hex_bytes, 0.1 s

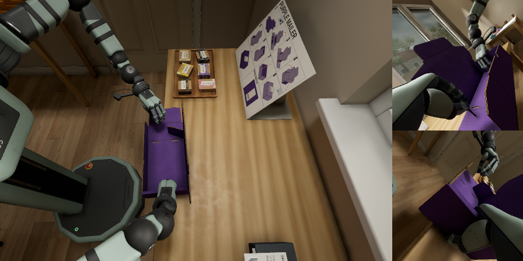R -98 684 125, 2 100 3, -1 -3 100, 4, tips 11 28 104, 17 44 103, 3 47 103, -10 48 101. L -148 623 381, 29 82 -50, -61 56 57, 0, tips 13 -32 105, 18 -45 106, 4 -44 106, -10 -44 102. Base. Camera 1476, 0 88 48, 100 0 0

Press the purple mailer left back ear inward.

800800800800800800FE38008008008008008008008008008008008007717FC87A803820823FFB8007F2800800800800800800800800800800800800800
